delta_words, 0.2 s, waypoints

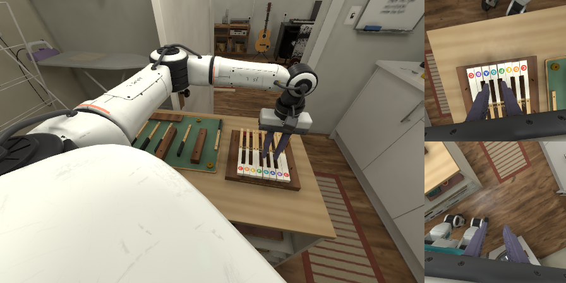R 372 274 -138, 0 100 1, 66 0 -75, 40. L 201 409 357, 0 100 0, -98 0 18, 29. Base. Head 48 44. Camera 1349, 0 70 72, 100 0 0

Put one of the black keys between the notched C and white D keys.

R right 0 L left 8 away 2 ccw 2 close 14 B500500500
